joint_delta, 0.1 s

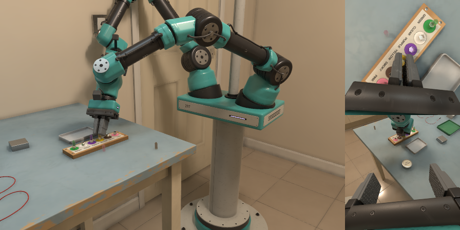R joints 24 16 120 83 43 22, 512 -306 193, 68 61 -40, 73 -63 26, 94. L joints -22 69 57 121 -52 80, 785 -67 43, 50 26 -83, 44 -90 -2, 7. Camera 1330 679 399, -74 -59 -32, -63 78 0

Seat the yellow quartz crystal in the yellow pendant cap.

L503498505504510503493
